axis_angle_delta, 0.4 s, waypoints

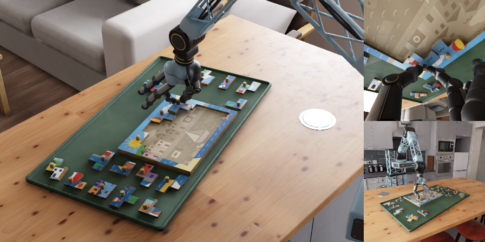R 833 -320 63, 22 -18 -96, 80 59 7, 8, tips 0 -15 176, 30 115 164, 0 16 178, -30 119 162. Base. Camera 73 1161 1160, 37 -73 -58, -90 -44 -3

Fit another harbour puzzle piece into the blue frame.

position: -0.2 0.1 -0.5; rotation: 0.00 0.01 1.00 1.0; gripper: 0.0; thumb: 0.0 0.2 -0.1; index: 0.0 0.0 0.0; middle: 0.0 -0.3 -0.1; ring: 0.0 0.1 -0.1
base: 0.0 0.0 0.0
